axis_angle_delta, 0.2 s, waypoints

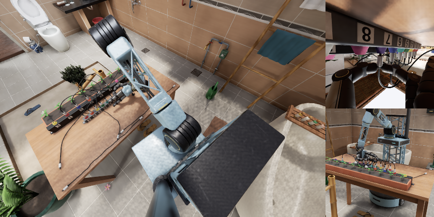R 720 138 84, 58 78 -23, -80 60 0, 7, tips 0 -17 158, 30 125 157, 0 13 160, -30 125 157. Base. Camera -8 163 831, 39 -30 -87, -61 -79 0

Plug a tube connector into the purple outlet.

position: 0.0 0.0 0.0; gripper: 0.2; thumb: 0.0 0.2 -0.2; index: 0.0 -0.1 0.1; middle: 0.0 -0.5 -0.3; ring: 0.0 -0.1 0.1
base: 0.0 0.0 0.0
